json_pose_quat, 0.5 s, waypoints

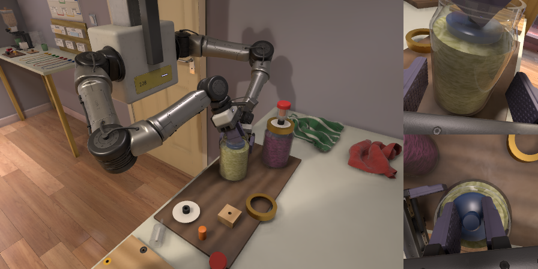R 537 -80 166, 46 14 -88, 30 -95 1, 28. L 510 -35 95, 37 -92 -11, -93 -37 0, 94. Base. Camera 856 -674 595, -52 67 -53, 80 60 -2
{"right": {"position": [0.537, -0.080, 0.166], "rotation": [0.035, -0.957, -0.149, -0.247], "gripper": 0.028}, "left": {"position": [0.510, -0.035, 0.095], "rotation": [0.374, 0.617, -0.416, 0.553], "gripper": 0.094}, "base": [0.000, 0.000, 0.000]}

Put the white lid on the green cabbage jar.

{"right": {"position": [0.537, -0.084, 0.202], "rotation": [0.031, -0.959, -0.134, -0.247]}}
